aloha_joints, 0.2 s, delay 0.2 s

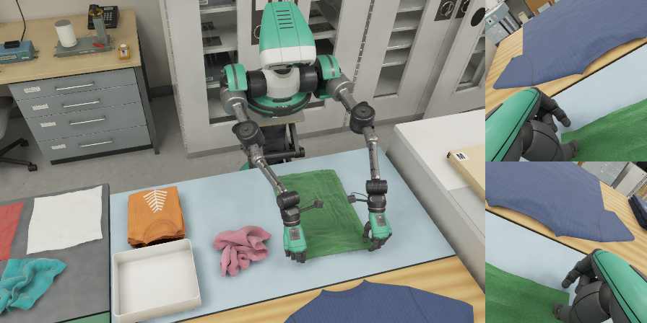R joints 94 -1 -68 18 57 -50 30, 797 -86 824, 3 15 -99, 99 -11 1, 13, tips 15 27 125, 15 66 126, 6 44 74, -10 40 66, -21 39 59. L joints 100 15 -98 32 86 -45 30, 796 167 824, 3 -15 -99, -100 -10 -1, 11, tips 15 -28 124, 16 -65 125, 6 -43 74, -10 -40 66, -22 -39 60. Torso joints 163. Base. Camera 1510 -416 2077, -69 12 -71, 17 98 -1
[1.745, 0.260, -1.703, 0.557, 1.496, -0.790, 0.520, 0.12, 0.015, -0.028, 0.124, 0.016, -0.065, 0.125, 0.006, -0.043, 0.074, -0.010, -0.040, 0.066, -0.022, -0.039, 0.060, 1.644, -0.011, -1.185, 0.313, 0.989, -0.880, 0.520, 0.13, 0.015, 0.027, 0.125, 0.015, 0.066, 0.126, 0.006, 0.044, 0.074, -0.010, 0.040, 0.066, -0.021, 0.039, 0.059, 0.163, 0.000, 0.000, 0.000]

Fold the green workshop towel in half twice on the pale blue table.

[1.744, 0.256, -1.704, 0.552, 1.494, -0.793, 0.525, 0.13, 0.015, -0.027, 0.124, 0.015, -0.066, 0.125, 0.006, -0.043, 0.075, -0.010, -0.040, 0.067, -0.021, -0.039, 0.060, 1.640, -0.010, -1.189, 0.320, 0.980, -0.881, 0.539, 0.12, 0.015, 0.027, 0.125, 0.016, 0.066, 0.125, 0.006, 0.043, 0.074, -0.011, 0.040, 0.066, -0.022, 0.039, 0.059, 0.164, 0.000, 0.000, 0.000]
